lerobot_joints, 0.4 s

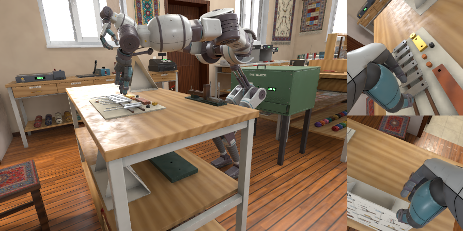R joints 141 40 -74 51 -86 108 -164, 854 -383 1148, -51 19 -84, 86 11 -50, 30, tips 21 33 153, 30 83 154, 6 83 154. L joints -43 139 71 54 139 -68 -83, 946 328 895, 15 2 -99, -12 99 0, 16, tips 21 -33 153, 23 -83 155, 9 -55 93. Torso joints 279. Camera 1108 1272 1034, -39 -88 -29, -91 42 -4
{"right_j1.pos": 140.8, "right_j2.pos": 40.3, "right_j3.pos": -73.9, "right_j4.pos": 50.9, "right_j5.pos": -85.9, "right_j6.pos": 108.1, "right_j7.pos": -163.9, "right_grip.pos": 25, "right_thumb_x.pos": 21.4, "right_thumb_y.pos": 32.9, "right_thumb_z.pos": 153.0, "right_index_x.pos": 30.1, "right_index_y.pos": 82.6, "right_index_z.pos": 154.3, "right_middle_x.pos": 6.3, "right_middle_y.pos": 83.2, "right_middle_z.pos": 154.4, "left_j1.pos": -43.1, "left_j2.pos": 139.4, "left_j3.pos": 71.1, "left_j4.pos": 54.3, "left_j5.pos": 138.6, "left_j6.pos": -68.0, "left_j7.pos": -82.7, "left_grip.pos": 13, "left_thumb_x.pos": 21.2, "left_thumb_y.pos": -32.6, "left_thumb_z.pos": 153.1, "left_index_x.pos": 22.7, "left_index_y.pos": -83.5, "left_index_z.pos": 154.9, "left_middle_x.pos": 9.0, "left_middle_y.pos": -54.6, "left_middle_z.pos": 93.3, "t1.pos": 279.0}

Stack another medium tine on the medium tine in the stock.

{"right_j1.pos": 140.8, "right_j2.pos": 40.3, "right_j3.pos": -73.9, "right_j4.pos": 50.8, "right_j5.pos": -85.8, "right_j6.pos": 108.1, "right_j7.pos": -164.0, "right_grip.pos": 25, "right_thumb_x.pos": 21.4, "right_thumb_y.pos": 32.7, "right_thumb_z.pos": 153.0, "right_index_x.pos": 30.0, "right_index_y.pos": 82.7, "right_index_z.pos": 154.3, "right_middle_x.pos": 6.3, "right_middle_y.pos": 83.3, "right_middle_z.pos": 154.3, "left_j1.pos": -43.8, "left_j2.pos": 140.8, "left_j3.pos": 71.6, "left_j4.pos": 51.9, "left_j5.pos": 139.0, "left_j6.pos": -69.3, "left_j7.pos": -84.6, "left_grip.pos": 14, "left_thumb_x.pos": 21.1, "left_thumb_y.pos": -32.7, "left_thumb_z.pos": 153.1, "left_index_x.pos": 22.5, "left_index_y.pos": -84.0, "left_index_z.pos": 154.9, "left_middle_x.pos": 9.0, "left_middle_y.pos": -54.7, "left_middle_z.pos": 93.4, "t1.pos": 279.0}
